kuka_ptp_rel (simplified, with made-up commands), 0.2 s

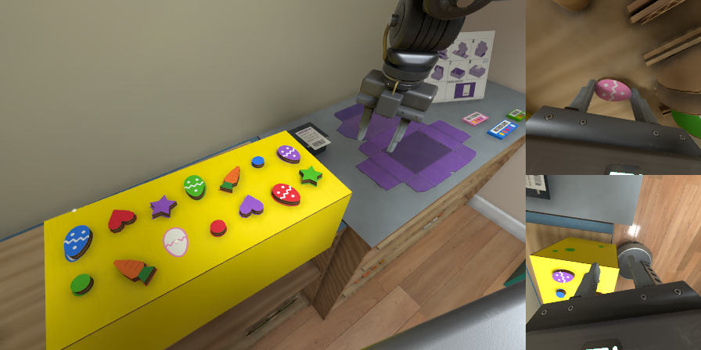R joints 142 48 -130 120 -75 29 28, 437 -364 350, 0 0 -100, -81 -59 0, 50. L joints 94 68 -122 101 -62 -4 96, 421 514 61, 0 0 -100, 42 91 0, 61. Torso joints 757. Base. Head -18 47. Camera 127 -24 673, 65 -21 -73, -31 -95 0

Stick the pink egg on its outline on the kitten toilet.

R: PTP_REL {A1 0.00, A2 -0.14, A3 -0.01, A4 -0.24, A5 -0.04, A6 0.14, A7 -0.14}
L: PTP_REL {A1 6.44, A2 0.55, A3 2.77, A4 6.37, A5 -8.37, A6 1.84, A7 -3.89}
L: GRIP(57.1)
SET_torso({t1 -1.0})
